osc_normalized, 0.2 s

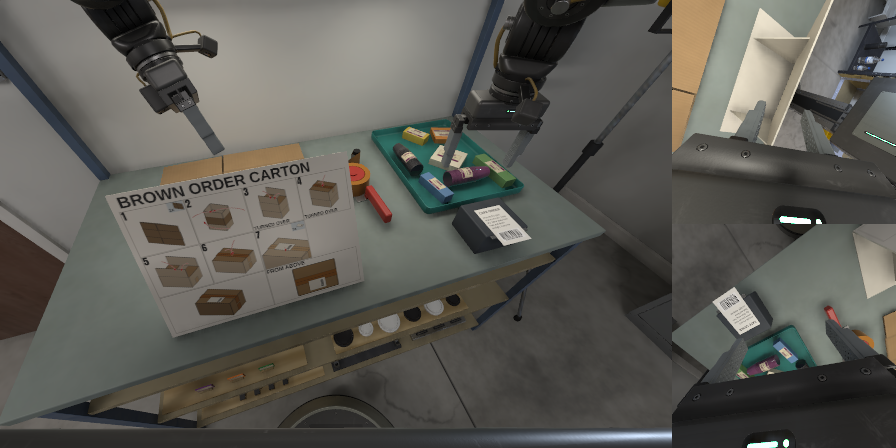R 547 -275 1109, 0 0 -100, 0 100 0, 110. L 525 211 1154, -30 -42 -86, -77 -42 47, 50. Base. Head 0 49. Camera 128 0 1406, 65 0 -76, 0 -100 0

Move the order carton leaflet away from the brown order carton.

[0.000, 0.000, 0.000, 0.000, 0.000, 0.000, -1.00, -0.042, -0.011, -0.005, -0.118, -0.023, -0.128, 0.09, 0.000, 0.000, 0.000, 0.000, 0.000]
